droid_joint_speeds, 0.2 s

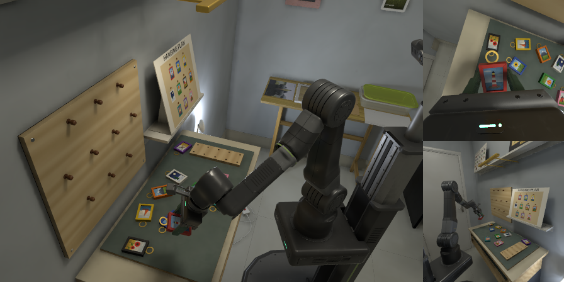R joints -29 27 92 -31 46 47, 586 130 196, 44 -18 -88, -4 -98 18, 57. Torso joints 419. Base. Camera 574 741 953, -10 -80 -59, -100 8 6

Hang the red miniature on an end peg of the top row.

[0.00, -0.10, -0.05, -0.83, -0.07, 0.73, 0.58, 0.000, 0.000, 0.000, 0.00]
